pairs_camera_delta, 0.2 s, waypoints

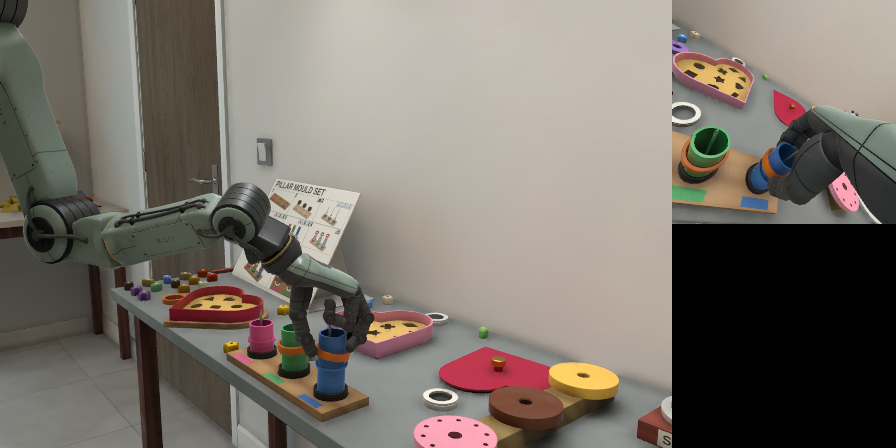R -9 190 993, 8 98 19, 94 -13 31, 43, tips 20 24 148, 31 87 150, 8 85 148, -13 52 67. Base. Camera 1262, -1 -98 -17

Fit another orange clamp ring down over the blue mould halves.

position x=-1 y=+0 z=-1 rotation rx=+0.1 ry=-0.2 rz=+0.9 grip=-15 thumb thumb_x=+1 thumb_y=+13 thumb_z=-2 index index_x=-1 index_y=-7 index_z=-1 middle middle_x=+0 middle_y=-6 middle_z=+0 ring ring_x=+0 ring_y=+0 ring_z=+0
